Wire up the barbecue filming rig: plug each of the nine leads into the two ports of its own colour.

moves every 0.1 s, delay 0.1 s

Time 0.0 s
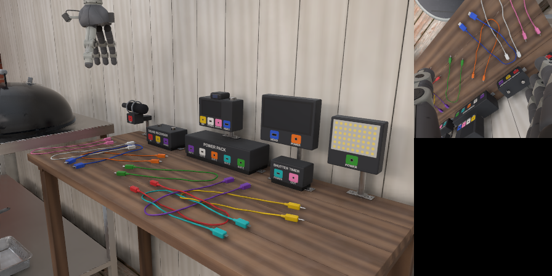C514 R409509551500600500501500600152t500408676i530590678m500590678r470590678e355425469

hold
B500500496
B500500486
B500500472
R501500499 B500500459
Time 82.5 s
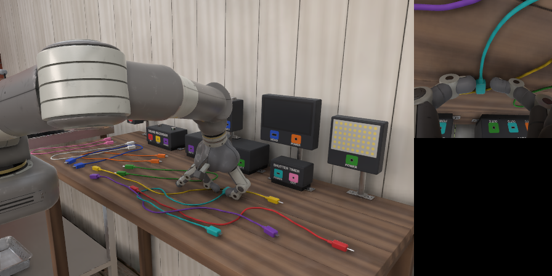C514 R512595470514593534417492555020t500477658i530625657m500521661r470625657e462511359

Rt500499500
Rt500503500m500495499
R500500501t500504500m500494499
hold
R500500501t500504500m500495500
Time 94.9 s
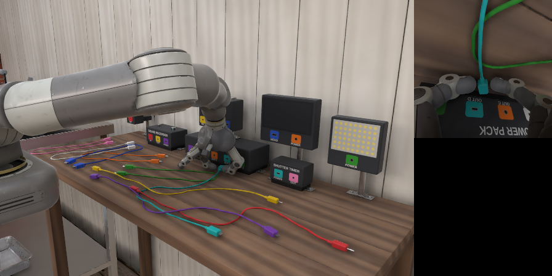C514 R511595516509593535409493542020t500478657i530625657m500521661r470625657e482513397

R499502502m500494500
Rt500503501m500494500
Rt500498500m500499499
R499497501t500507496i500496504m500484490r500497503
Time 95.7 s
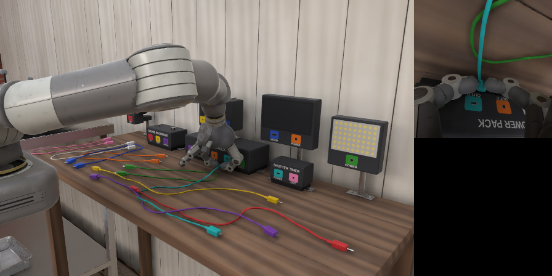C514 R511591516509593535410492542008t500480658i530619662m500512658r470620661e482510397

R500494500t500522486i500492506m500472482r500492506
Rt500520488i500492505m500476486r500492505e501504499
Rt500517490i500492505m500481490r500492505
Ri500492505m500482492r500492505
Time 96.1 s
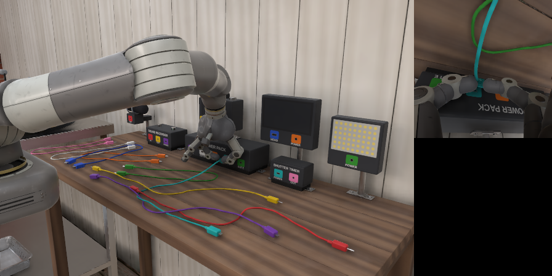C514 R511587516509593535410492542007t500480660i530610668m500510657r470610668e481509397

Ri500509494r500509494
Ri500521484m500482491r500521484
hold
Rm500482490
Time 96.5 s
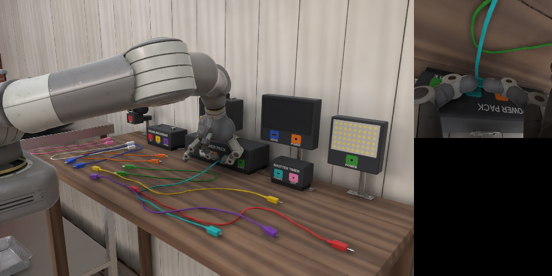C514 R511587516509593536410492542007t500480661i530614665m500510658r470615665e481509397

hold
hold
hold
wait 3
R500489494500504500500
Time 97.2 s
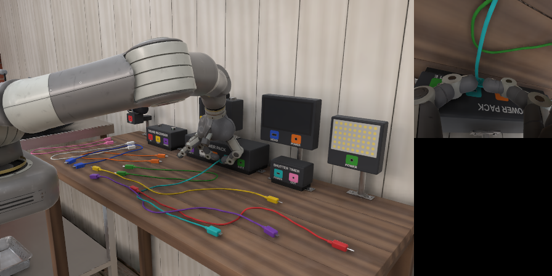C514 R511587516509593536410492542007t500480661i530626655m500510658r470626655e481509397

R499480485500509500500
R498486467500518500500
R499499453500527500500e483487463
R504512452500530500500e485494467
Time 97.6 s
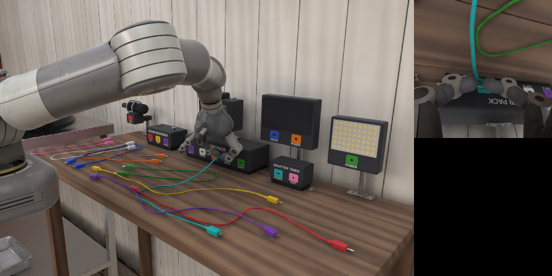C514 R511582506516593533420493560007t500480661i530626655m500510658r470626655e478503390

R508521460500528501500e490499478
R506526478500518501500e498505491
R502525493e503509500
R500518500e504508503
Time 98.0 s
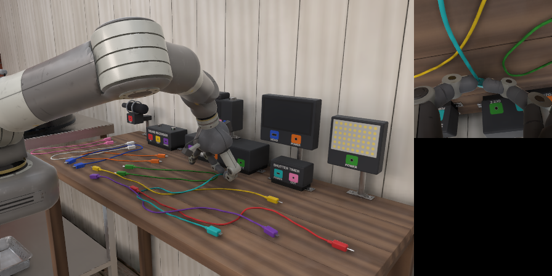C514 R513591491526593527445491583007t500480661i530626655m500510658r470626655e473503379

R500510500499500500500e502503501
Re501501501
hold
hold
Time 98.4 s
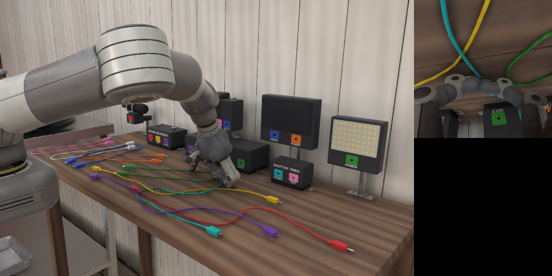C514 R513595491526593526445492583000t500485658i530626655m500503654r470626655e474505380

hold
R500500500
hold
Rt500493500i500499501m500516506r500498501
Rt500492500m500518506
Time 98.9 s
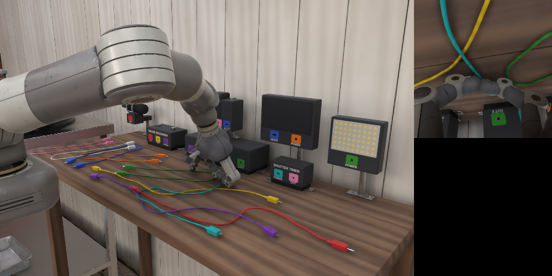C514 R513595491526593526445492583000t500485658i530626655m500503654r470626655e474505380

Rr500499501
Ri500499501
hold
hold
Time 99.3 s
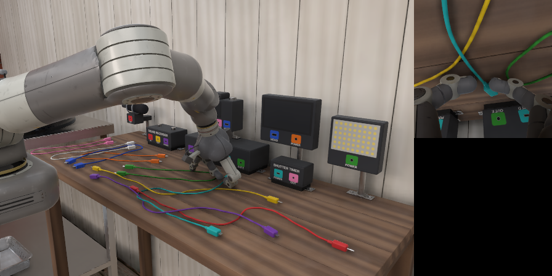C514 R513595491526593526445492583019t500478658i530625656m500520660r470625656e474505380

hold
hold
R499496500
R499488500
R500482500
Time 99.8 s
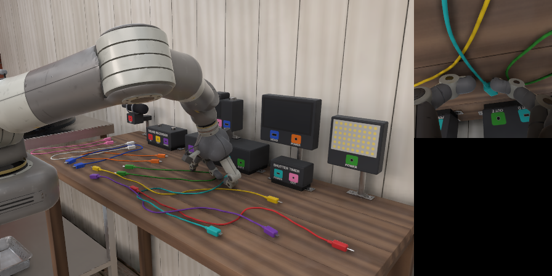C514 R513594491526593526445492583020t500477658i530625657m500521660r470625657e474505380

R502478500
R502482500e497494499
hold
R500499501
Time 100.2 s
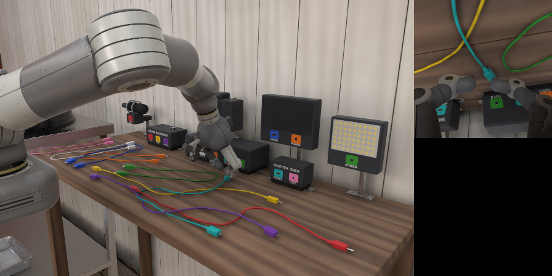C514 R514586491526593526445492583020t500477658i530625657m500521660r470625657e472500380

hold
hold
R501492500500496500500
R501486502500490500500
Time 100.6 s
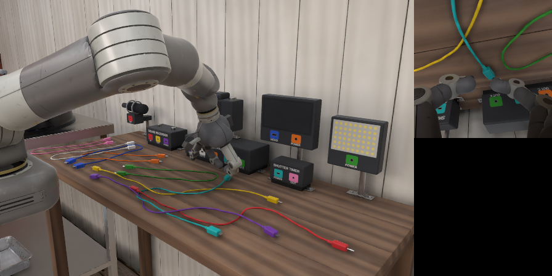C514 R514585491526593526445492583020t500477658i530625657m500521660r470625657e472501380

R501487504500481500500
R501493506500473500500e502510495
R503498508500470500500e506516499
R503501509500472500500
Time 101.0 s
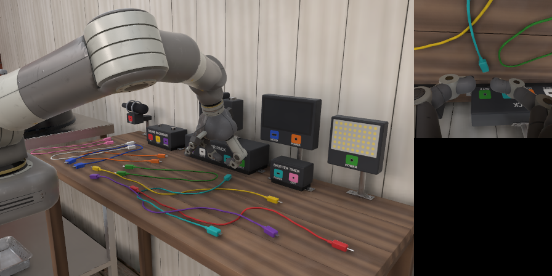C514 R514580493518593532424492565020t500477658i530625657m500521660r470625657e472501378

R502510507500483500500
R500516503
R500512500501499500500
R500504500
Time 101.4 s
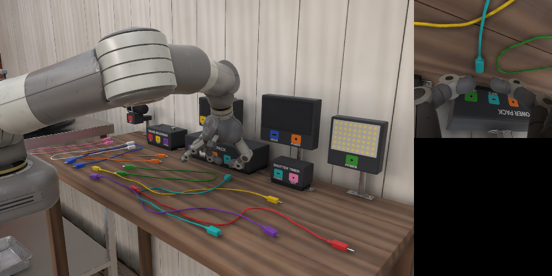C514 R515584496508593535410492542020t500477658i530625657m500521660r470625657e474506380

hold
hold
R500508499
R500517497e502510499
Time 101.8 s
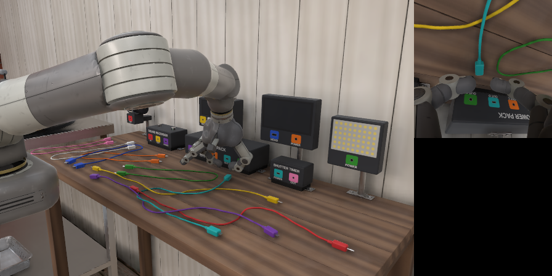C514 R515585496508593536409492542020t500477658i530625657m500521660r470625657e475507380

R500520498500499500500e503512500
R500518499e503510501
R500513500e502507500
R499509499e501505500
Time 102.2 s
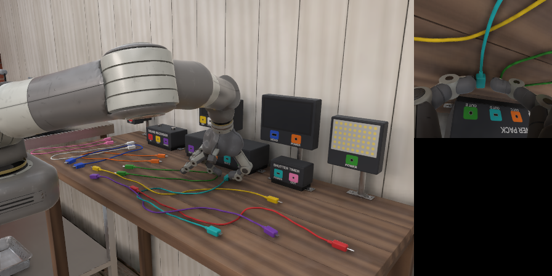C514 R515593495508593536409492541020t500477658i530625657m500521660r470625657e476512379

R499505499e501504501
hold
Rt500499501
hold
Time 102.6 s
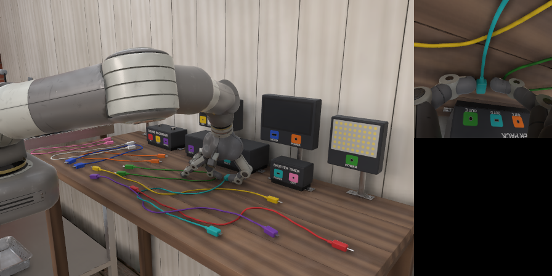C514 R515595495508593536409493541020t500478657i530625657m500521660r470625657e476513379

Rt500504501m500496500
Rm500495500
Rm500495500
Rt500503501m500495500
Rt500502499i500499501m500493496r500499501
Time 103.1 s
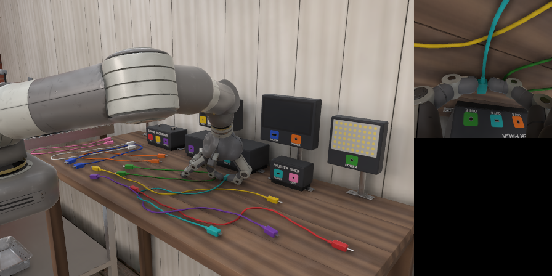C514 R515595495508593536409493541013t500481657i530625657m500517660r470625657e476513379

Rt500512493i500494505m500478485r500494505
Rt500521486i500493506m500466473r500493506
Rt500523485i500493506m500465472r500493506
R500501500t500524485i500492506m500464473r500492506
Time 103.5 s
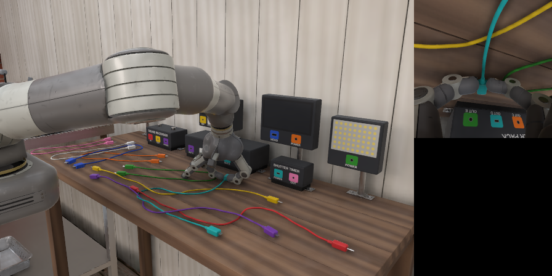C514 R515595495508593536409492541009t500482656i530621660m500515658r470619661e476513379

R500497500m500463472r500492506
R500491500t500524484i500492506r500492506
R500482500i500492506m500463470r500492505
R500476500t500521486i500492505m500466475r500492505
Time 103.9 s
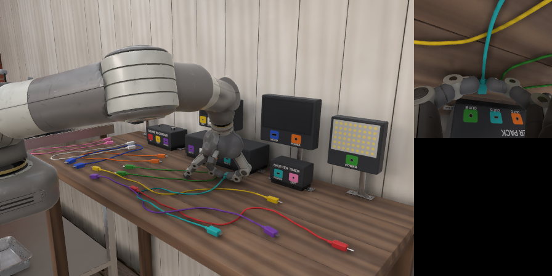C514 R515593495508593536409492541009t500483657i530613666m500515659r470611668e476512379

R500483500t500518488i500492505m500470479r500492505
Rt500515491i500492505m500474484r500492505
Rt500512493i500492505m500479488r500491504
Rt500511494i500491504m500481490r500496502
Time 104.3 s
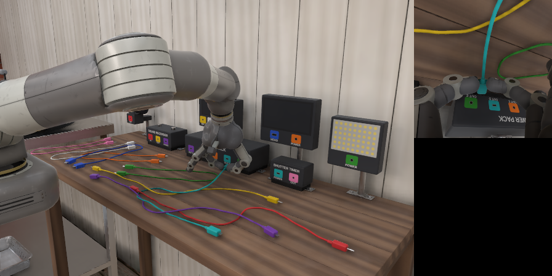C514 R515587495508593536409492541009t500482657i530604672m500515659r470601674e474508379

Ri500509494r500510493
Ri500523484r500524484
Ri500524484r500524484
Ri500517487r500518487
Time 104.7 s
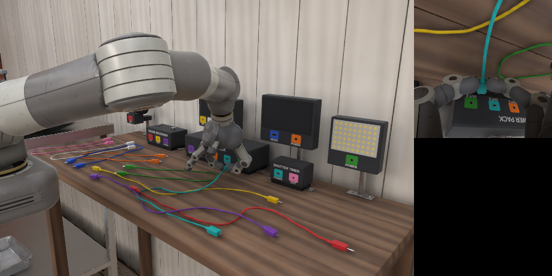C514 R515587495508593536409492541009t500482657i530615665m500515660r470613666e474508379

Rr500509492
hold
hold
hold
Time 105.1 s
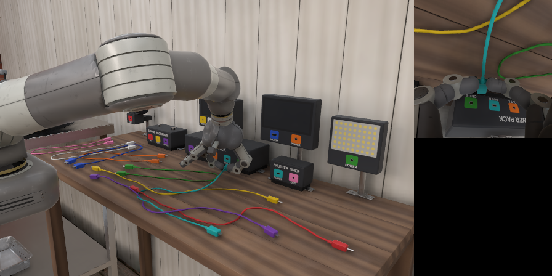C514 R515587495508593536409492541009t500482657i530626656m500515660r470623659e474508379

hold
hold
R497490502500502500500e499496500
R492481504500504499500e497490500
R480484510500511498500e498490502
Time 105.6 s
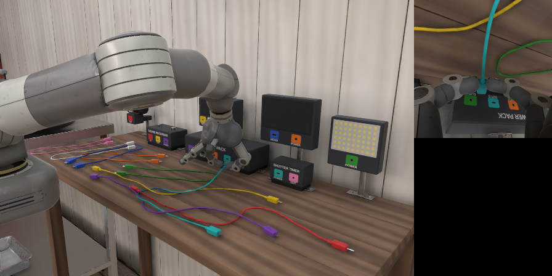C514 R514584496509593536410492543009t500482657i530626656m500515660r470621660e474507379

R469494516501518497500e500491507
R473508522501518497500e505494517
R485521525500514498500e511500527
R499519523500508499500e512505526
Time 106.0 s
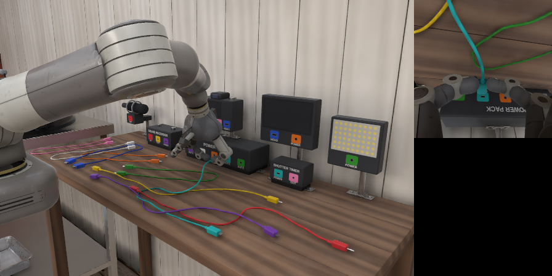C514 R503584503521592533422495563009t500482657i530626656m500515660r470621660e475503383

R509509517
R509502509
hold
hold
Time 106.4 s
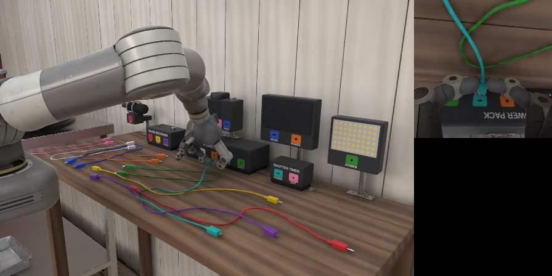C514 R506588510523592532425496566009t500482657i530626656m500515660r470621660e479505392

hold
hold
R506499507501502500500
R512499513
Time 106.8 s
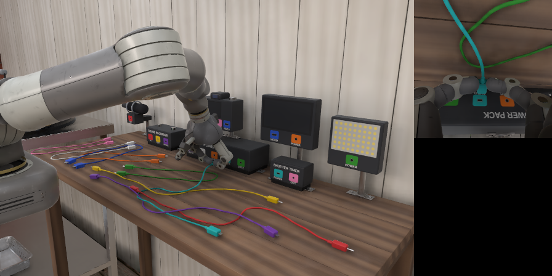C514 R506588510523592532425495567009t500482657i530626656m500515660r470621660e479505392

R512500512500501500500
R508500508
R505499505
R504499505e502504504
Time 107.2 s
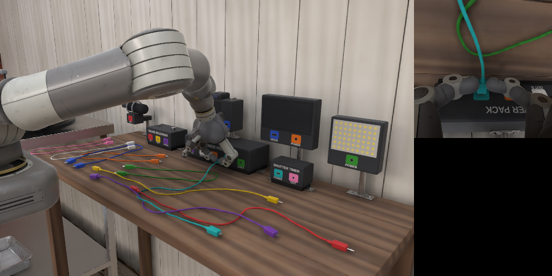C514 R511588515524592532427495568009t500482657i530626656m500515660r470621660e480505396

R504500504
R505500505
R506500506
R507501507
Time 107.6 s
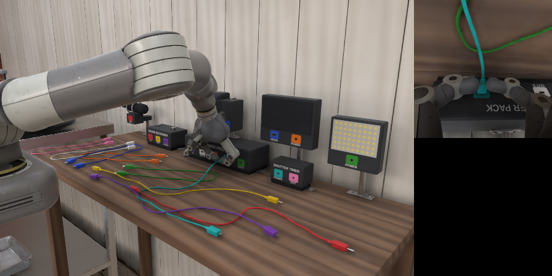C514 R512588516523592532427495568009t500482657i530626656m500515660r470621660e481507398

R508502508500499499500
R509502509
Rr500508493
Rr500509492
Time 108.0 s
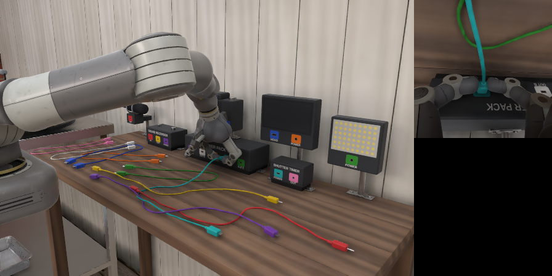C514 R513588517523591533425495566009t500482657i530626656m500515660r470622659e481507399

R502501503
R500500500r500504496
R500500500r500498501
Rr500499500
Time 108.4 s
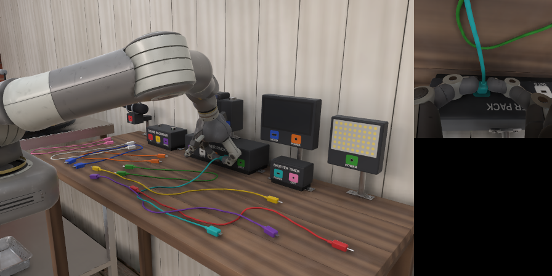C514 R513588517524591533426496567009t500482657i530626656m500515660r470629652e481507399

hold
R500500501500501500500
Rr500498502
Rr500494507
R501501500500501500500r500492508
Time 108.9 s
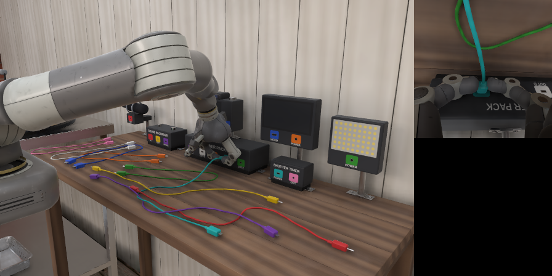C514 R513588517524591533426496567009t500482657i530626656m500515660r470626655e481506399

R501503500506501494500e499508488
R502505501511501490500
R504503503508501493500r500497503
R506501506
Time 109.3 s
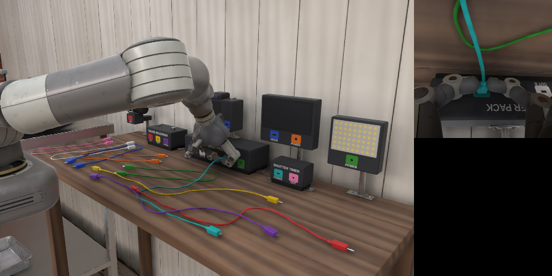C514 R513589517531586540426496567009t500482657i530626656m500515660r470621660e480510393

R508500508
R510500510r500506494
R510500510500501499500r500508492
R507500507r500508492
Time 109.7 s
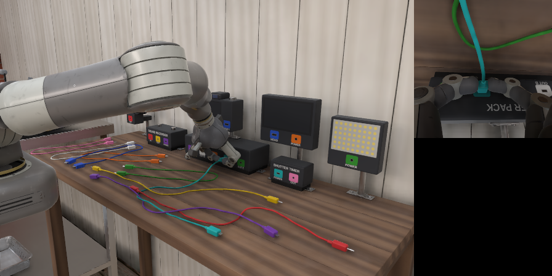C514 R514589518532584543425496565009t500482656i530626656m500515660r470622660e480511393

R502499504r500508492
R499499501
R499500500
hold
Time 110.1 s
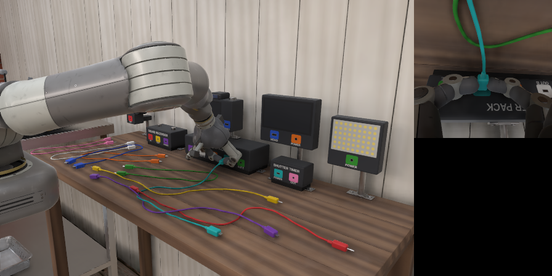C514 R514589518533584543424496565009t500482657i530626656m500515660r470627655e480510392

hold
hold
hold
hold
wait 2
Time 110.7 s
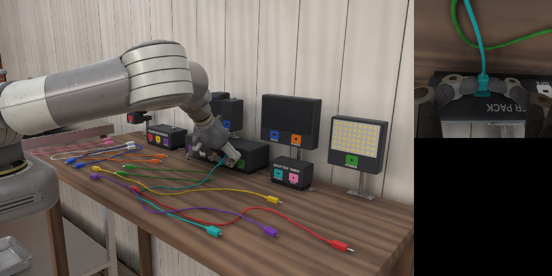C514 R514589518533584543425496566009t500482657i530626656m500515660r470628654e480510393

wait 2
R493493493e497497493
R487486483499501501500e493492484
R491484468496498505500r500498502e488487475
R501487458493495509500e486488473
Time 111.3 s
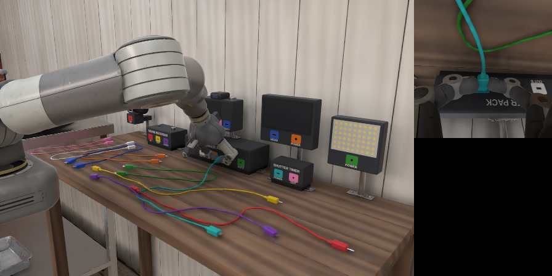C514 R511585513532585542425496566009t500482657i530626656m500515660r470628654e479508389

R513501457492494510500e490497479
R519515464492494510500e497505489
R514524479495496507500
R505524493
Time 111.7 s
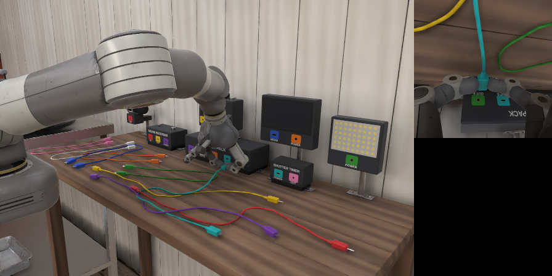C514 R516588496517592534420492560009t500482657i530626656m500515660r470625657e474507380

R500517499499500500500
R500509500
hold
hold
